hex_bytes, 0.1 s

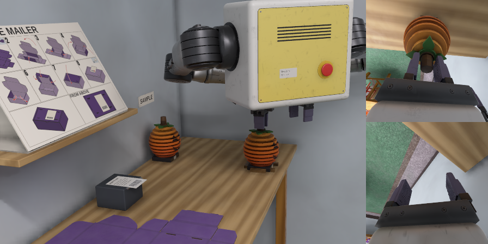R 456 406 1640, 0 100 0, -37 0 93, 79. L 285 415 1575, 0 100 0, 45 0 89, 34. Base. Camera 592, -1 24 97, 100 5 0

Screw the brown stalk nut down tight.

800800800800800800293800800800804806771CCB800800800
